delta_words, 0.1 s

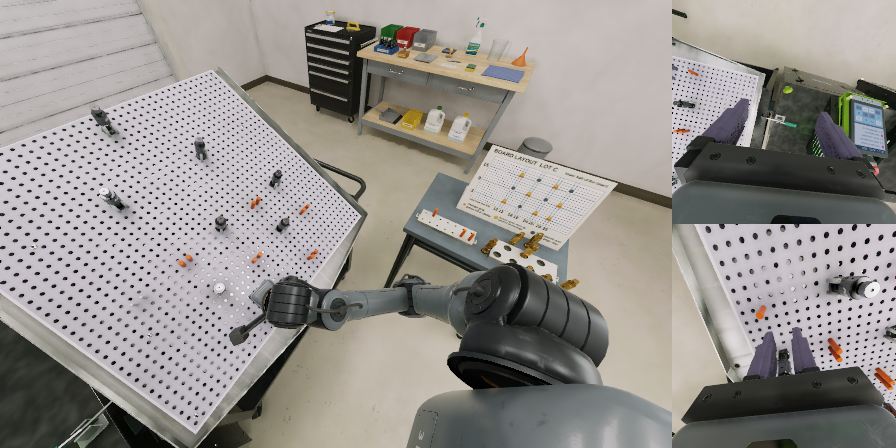R -180 567 190, -47 83 29, -67 -56 48, 24. L -325 272 -187, 0 100 0, -51 0 -86, 94. Base. Head -60 52. Camera 1610, 0 79 61, 100 0 0

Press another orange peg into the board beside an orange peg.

R right 11 up 34 away 45 tipaway 2 cw 2 tipleft 2 L right 0 B500500500 E501500
